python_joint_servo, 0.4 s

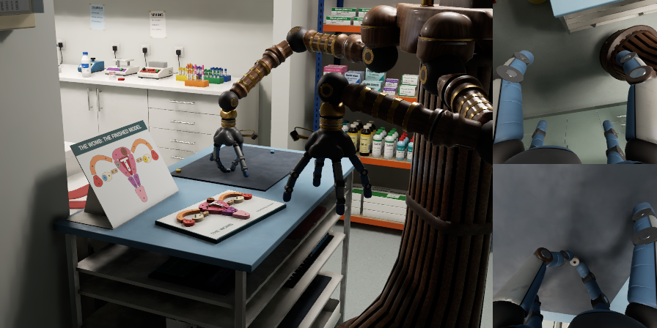R joints 68 96 -124 99 91 -56 5, 604 -516 26, 0 0 -100, 92 40 0, 16, tips 0 -18 179, 133 0 168, 0 18 179, -136 0 166. L joints 86 78 -83 130 85 -103 132, 479 431 234, 0 0 -100, -2 -100 0, 195, tips 0 110 179, 110 0 179, 0 -110 179, -110 0 179. Torso joints 400. Base. Camera 964 1904 774, -17 -94 -29, -98 17 1
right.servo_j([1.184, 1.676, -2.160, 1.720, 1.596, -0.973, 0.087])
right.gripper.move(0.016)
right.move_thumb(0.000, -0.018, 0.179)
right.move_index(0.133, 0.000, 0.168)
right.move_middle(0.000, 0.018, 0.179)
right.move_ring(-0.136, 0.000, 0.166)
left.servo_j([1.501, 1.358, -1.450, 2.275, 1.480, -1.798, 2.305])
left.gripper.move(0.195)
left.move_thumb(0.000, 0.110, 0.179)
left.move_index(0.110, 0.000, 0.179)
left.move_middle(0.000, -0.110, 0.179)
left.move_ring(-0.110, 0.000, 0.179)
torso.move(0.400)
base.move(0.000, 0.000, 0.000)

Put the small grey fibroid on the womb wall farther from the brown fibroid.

right.servo_j([1.193, 1.694, -2.141, 1.739, 1.608, -0.989, 0.089])
right.gripper.move(0.001)
right.move_thumb(0.000, -0.015, 0.176)
right.move_index(0.127, 0.000, 0.171)
right.move_middle(0.000, 0.012, 0.176)
right.move_ring(-0.132, 0.000, 0.169)
